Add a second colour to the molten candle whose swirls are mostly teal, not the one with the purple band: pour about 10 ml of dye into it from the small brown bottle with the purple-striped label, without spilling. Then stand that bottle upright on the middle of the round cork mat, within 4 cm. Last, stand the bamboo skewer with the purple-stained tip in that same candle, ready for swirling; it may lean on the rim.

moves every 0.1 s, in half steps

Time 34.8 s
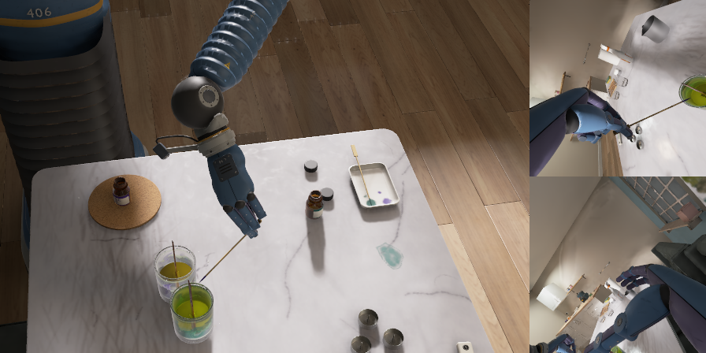C547 R376721464598491480480499402116t515473639i523611642m506611642r489611637e236794537 L499750453538592497477513596000t516468644i515446642m506465577r491467563e520677590

L490514499
L484526496501500499500
L479534493500500497500
L476540493500500497500e493530465
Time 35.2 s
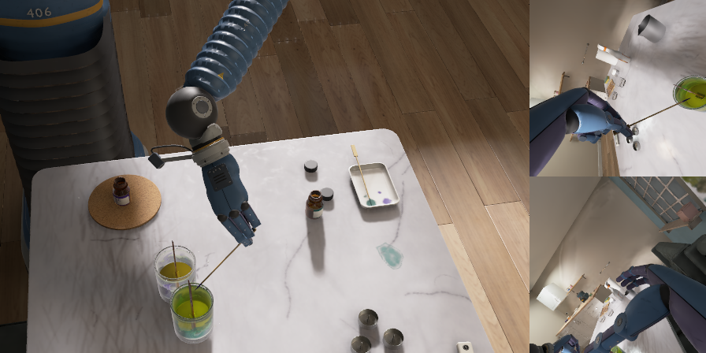C547 R377721464598491480480499402116t515473639i523611642m506611642r489611637e236794537 L497754452539592498477512596000t516468644i515446642m506465577r491467563e518679587

L475544495e503546466
L475546495501500499500e498544465
L476546493e490532465
L479540493
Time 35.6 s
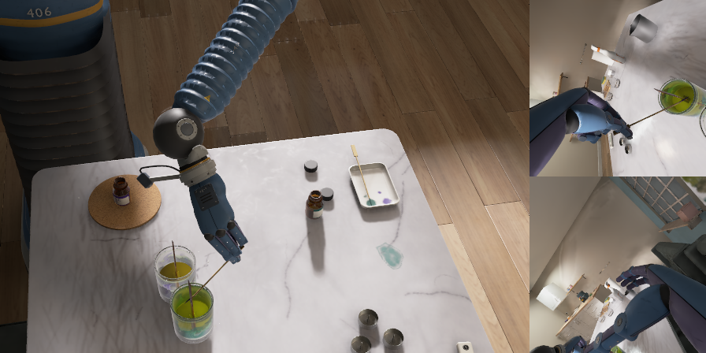C547 R377721463598491480480499402116t515473639i523611642m506611642r489611637e236794537 L491765449540592498477512597000t516468644i515446642m506465577r491467563e518686581

L482536496499500501500
L486528497
L492522500499500501500
L496512501
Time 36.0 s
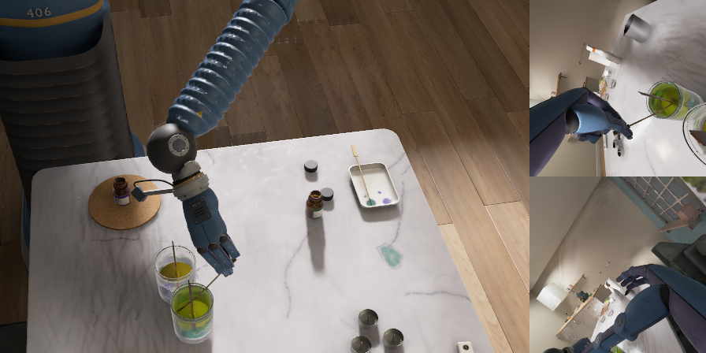C547 R376721464598491480480499402116t515473639i523611642m506611642r489611637e236794537 L488772448540592498477512596000t516468644i515446642m506465577r491467563e517688578

L499506501500500503500t499497500i501504499
Lt499499500i500501500m500500499
L501498501499500501500t500501500i499500500m500500499
L500498503i500500499m500500499
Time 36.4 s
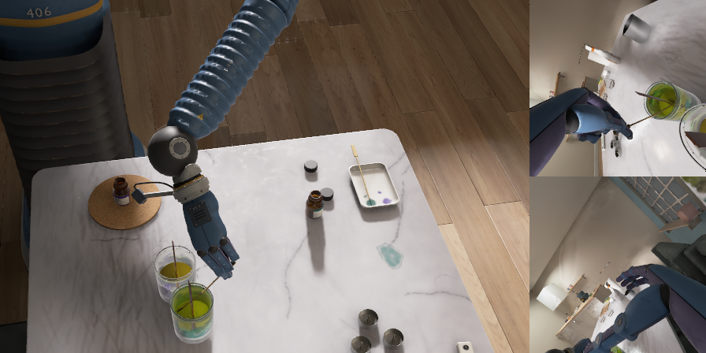C547 R376721464598491480480499402116t515473639i523611642m506611642r489611637e236794537 L488774448538592498476512596000t517468644i514445643m506465577r491467563e517689578

Lt500501500i500499499m500500499
Lt499502500
Lt499504500i500497500m500500499
Lt498510500i500493500m500500501r500501502
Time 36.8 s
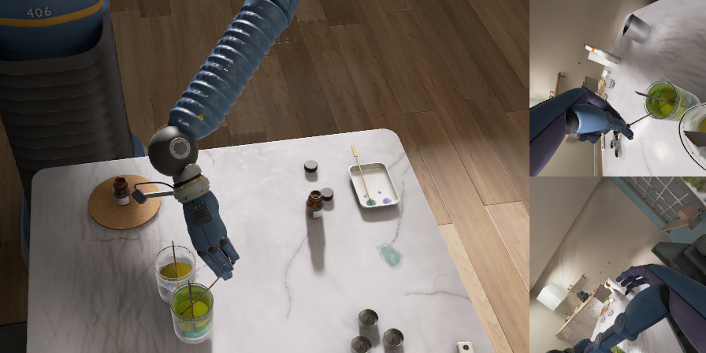C547 R376721463598491480480499402116t515473639i523611642m506611642r489611637e236794537 L488774448538592497476513596000t517469644i515444642m506465577r491467563e517689578

Lt498512500i500491500r500501504
Lt498510500i500495500m500500502r500501505
Lr500501504
hold
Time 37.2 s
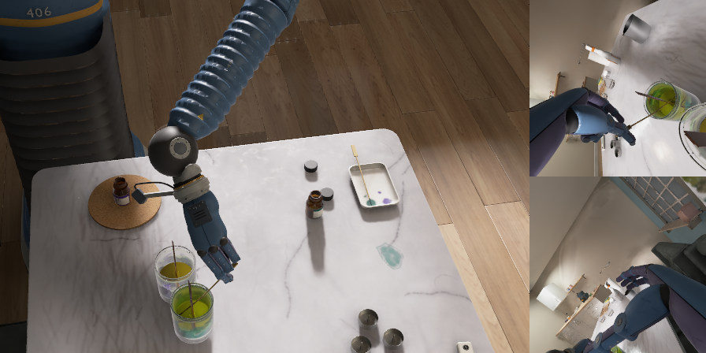C547 R376721463598491480480499402116t515473639i523611642m506611642r489611637e236794537 L488774448538592497476513596012t516478644i515436642m506466580r491469569e517689578

Lm500499501
Lr500500501
hold
Lt499502499
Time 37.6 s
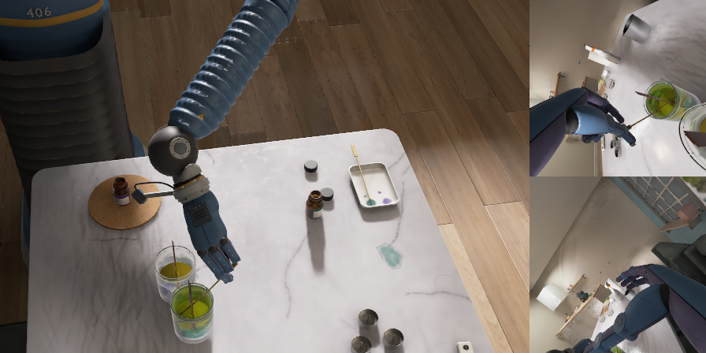C547 R376721464598491480480499402116t515473639i523611642m506611642r489611637e236794537 L488774448538592497476513596013t516479644i515436642m506466581r491469570e517689578

Lm500499501
hold
Lt499504499
hold
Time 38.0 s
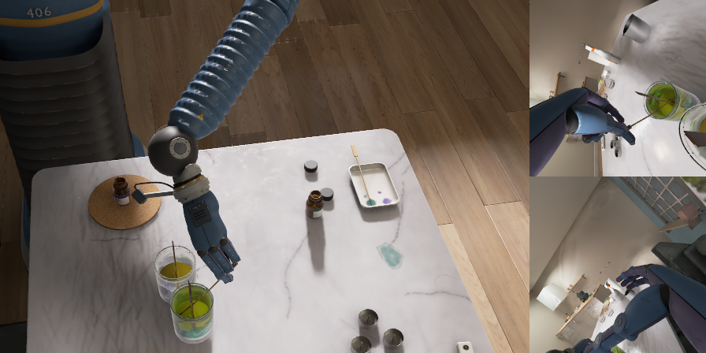C547 R376721463598491480480499402116t515473639i523611642m506611642r489611637e236794537 L488774448538592497476513596011t516477644i515436642m506466581r491469570e517689578

hold
hold
hold
hold
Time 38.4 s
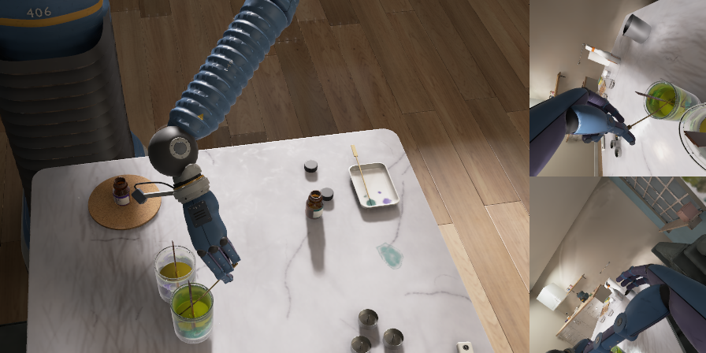C547 R376721463598491480480499402116t515473639i523611642m506611642r489611637e236794537 L488774448538592497476513596011t516477644i515436642m506466581r491469570e517689578

L500488503t499506499i500499500
L496478504t499509498i500495500
L490462507t499513498i500492500
L485450513t499504499i500501500
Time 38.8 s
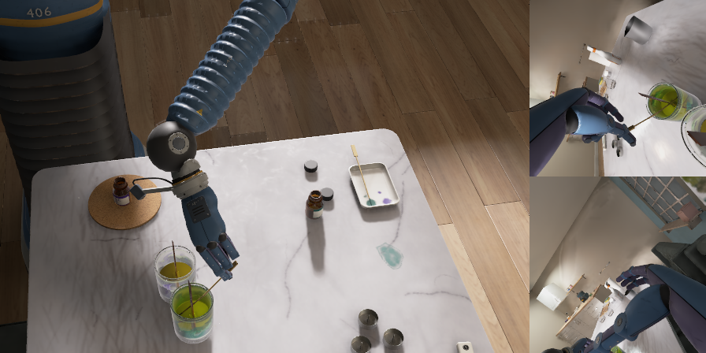C547 R377721463598491480480499402116t515473639i523611642m506611642r489611637e236794537 L488772449538592497476513596015t516479644i515432642m506466581r491469570e517687579

L480438526t499505498i500501500
L478432540t499507498i500498500e503476520
L475430557t499513498i500492500e510474532
L472436571t499516498i500490500e514474539
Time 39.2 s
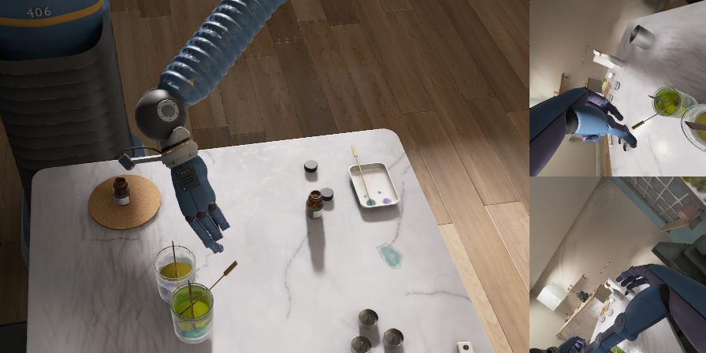C547 R376721464598491480480499402116t515473639i523611642m506611642r489611637e236794537 L483757456538592497476513596022t517484644i515428642m506466582r491469570e519680586

L472448579e516476544
L474456578e516480541
L481470565
L486478548t499503499
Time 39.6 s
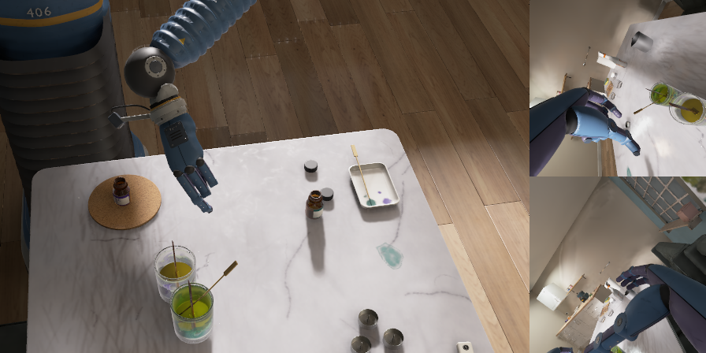C547 R376721464598491480480499402116t515473639i523611642m506611642r489611637e236794537 L477748472538592497477513596036t516494644i515421642m506466582r491469570e523676596

L493490527
Lt499502500m501500499
R499496501
hold
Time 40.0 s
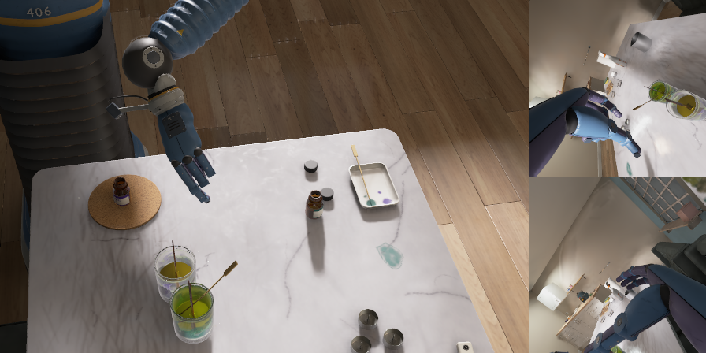C547 R377721463598491480480499402116t515473639i523611642m506611642r489611637e236794537 L477747475538592497476513596037t516495644i515421642m506466581r491469570e523675598

hold
hold
hold
hold
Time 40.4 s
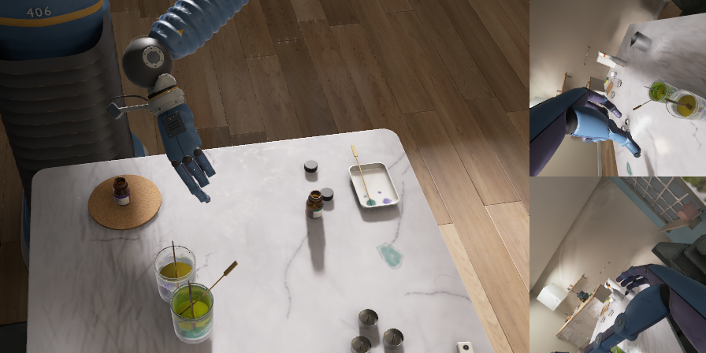C547 R376721464598491480480499402116t515473639i523611642m506611642r489611637e236794537 L477747475538592497476513596037t516496644i515421642m507466581r491469570e523675598

hold
hold
hold
hold
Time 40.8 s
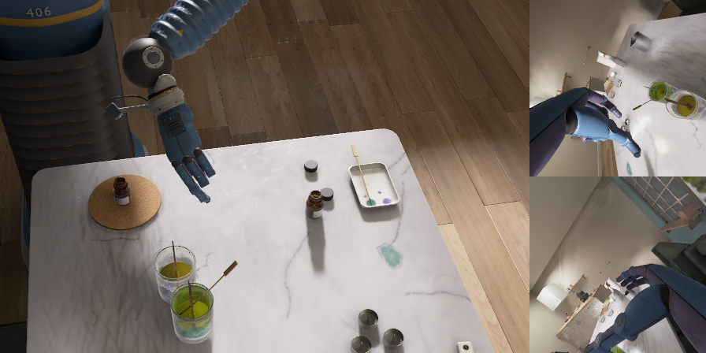C547 R376721463598491480480499402116t515473639i523611642m506611642r489611637e236794537 L477747475538592497476513596037t516496644i515421642m507466581r491469570e523675598

hold
hold
hold
hold
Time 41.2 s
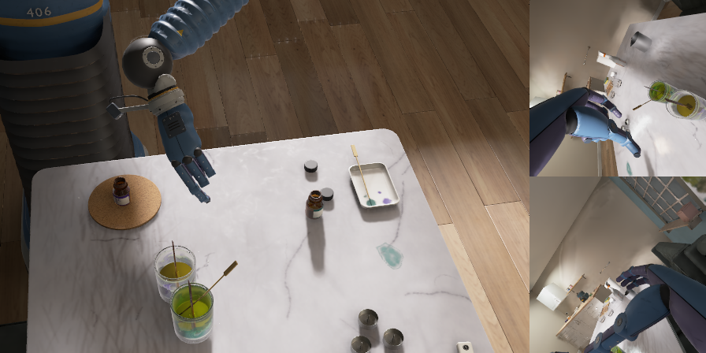C547 R376721463598491480480499402116t515473639i523611642m506611642r489611637e236794537 L477747475538592497476513596037t516496644i515421642m507466581r491469570e523675598

done
